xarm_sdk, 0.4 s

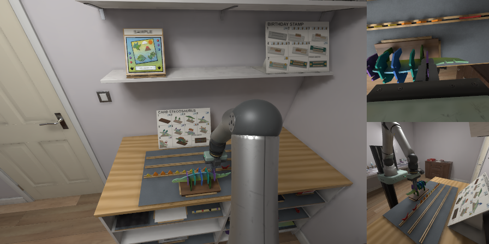R 506 -84 961, 0 0 -100, 0 -100 0, 3. Base. Camera 21 139 1603, 83 -10 -55, -12 -99 0
arm.set_servo_cartesian([505.6, -83.6, 961.0, 179.9, -0.3, -0.1])
arm.set_gripper_position(25)
base.move(0.0, 0.0, 0.0)

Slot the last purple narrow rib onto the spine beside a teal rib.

arm.set_servo_cartesian([505.5, -83.4, 951.3, 179.9, -0.3, -0.1])
arm.set_gripper_position(0)
base.move(0.0, -0.1, 0.0)
